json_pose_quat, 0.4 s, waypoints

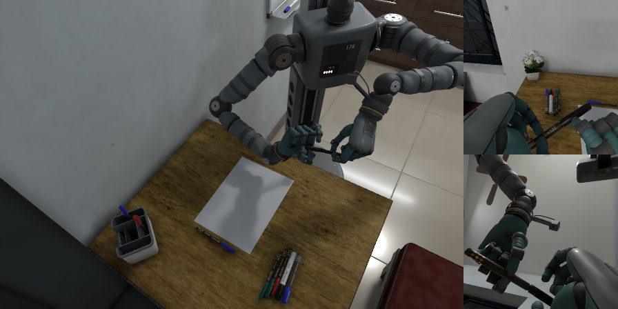R 422 -190 1003, 88 13 45, -46 43 78, 16, tips 17 25 106, 17 69 108, 7 44 74, -10 40 66, -22 39 59. L 431 -146 970, -12 -55 -83, -96 27 -5, 0, tips 19 -36 107, 19 -54 108, 7 -45 63, -10 -43 56, -22 -42 51. Camera 885 -458 1656, -61 6 -79, 20 98 -8
{"right": {"position": [0.422, -0.190, 1.003], "rotation": [0.702, 0.231, 0.471, 0.482], "gripper": 0.016, "thumb": [0.017, 0.025, 0.106], "index": [0.017, 0.069, 0.108], "middle": [0.007, 0.044, 0.074], "ring": [-0.010, 0.040, 0.066], "little": [-0.022, 0.039, 0.059]}, "left": {"position": [0.431, -0.146, 0.970], "rotation": [0.221, 0.571, -0.766, 0.195], "gripper": 0.000, "thumb": [0.019, -0.036, 0.107], "index": [0.019, -0.054, 0.108], "middle": [0.007, -0.045, 0.063], "ring": [-0.010, -0.043, 0.056], "little": [-0.022, -0.042, 0.051]}}

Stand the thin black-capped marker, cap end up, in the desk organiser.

{"right": {"position": [0.417, -0.197, 1.010], "rotation": [0.708, 0.192, 0.451, 0.508], "little": [-0.021, 0.039, 0.058]}, "left": {"position": [0.422, -0.147, 0.973], "rotation": [0.314, 0.566, -0.757, 0.088], "thumb": [0.021, -0.053, 0.098], "index": [0.024, -0.037, 0.093], "middle": [0.007, -0.044, 0.063], "little": [-0.021, -0.041, 0.051]}}
